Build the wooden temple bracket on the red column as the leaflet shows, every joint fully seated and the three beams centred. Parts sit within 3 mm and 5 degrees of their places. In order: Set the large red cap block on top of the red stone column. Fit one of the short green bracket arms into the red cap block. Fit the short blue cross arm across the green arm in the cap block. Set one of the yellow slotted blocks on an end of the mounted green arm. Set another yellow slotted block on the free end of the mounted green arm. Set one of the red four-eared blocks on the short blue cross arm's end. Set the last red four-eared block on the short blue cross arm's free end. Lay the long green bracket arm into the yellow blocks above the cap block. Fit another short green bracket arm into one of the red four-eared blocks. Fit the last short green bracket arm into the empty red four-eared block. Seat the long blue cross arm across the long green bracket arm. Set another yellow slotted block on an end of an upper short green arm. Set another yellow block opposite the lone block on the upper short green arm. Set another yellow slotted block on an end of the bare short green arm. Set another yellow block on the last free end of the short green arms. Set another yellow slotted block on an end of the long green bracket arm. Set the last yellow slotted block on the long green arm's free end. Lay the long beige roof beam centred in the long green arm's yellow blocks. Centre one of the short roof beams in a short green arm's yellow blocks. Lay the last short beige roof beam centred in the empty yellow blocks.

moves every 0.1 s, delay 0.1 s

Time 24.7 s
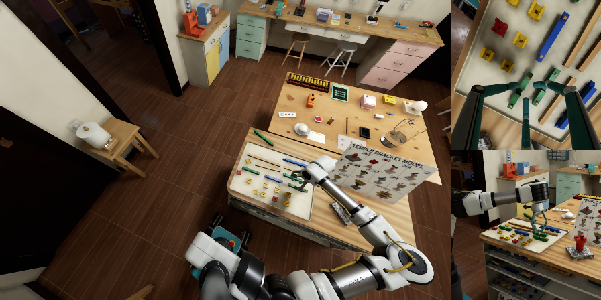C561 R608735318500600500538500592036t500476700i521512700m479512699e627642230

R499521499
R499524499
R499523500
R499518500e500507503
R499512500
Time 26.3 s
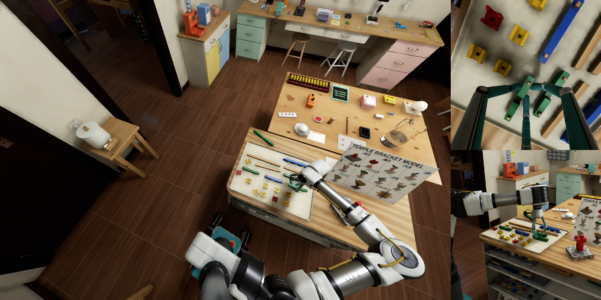C561 R608745317500600500538500592021t500482700i513508700m486509700e627646231

Rm504497500
Rm505496500
Rt500504499i498498500m502497499
Rt500508498i493495498m506495497
Rt500512496i489493496m510493495
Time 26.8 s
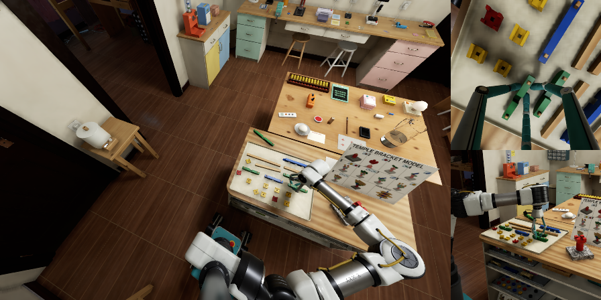C561 R608745317500600500538500592018t500482700i513508699m490507700e627646231

Rm510492495
Rt500511497i492494497m509492496
Rt500511497i495493498m506491497
Ri496493498
hold
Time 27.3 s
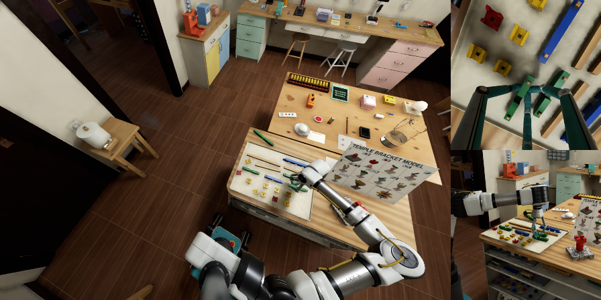C561 R608745317500600500538500592011t500483699i507507697m495507698e627646231

hold
R499496499
R499491499
R499481499i497493498m504490497
R499472500
R499469500
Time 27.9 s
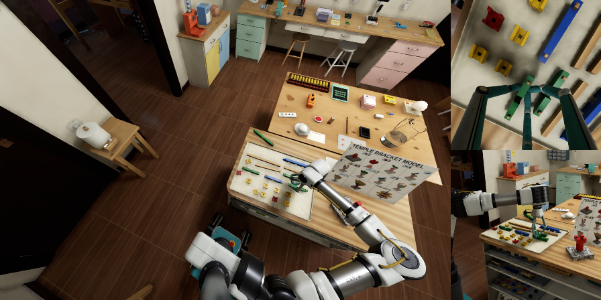C561 R608742317500600500538500592011t500483699i507507697m495507698e627644230

R499472500
R498480500
R498488500
hold
Ri498492498m503490497
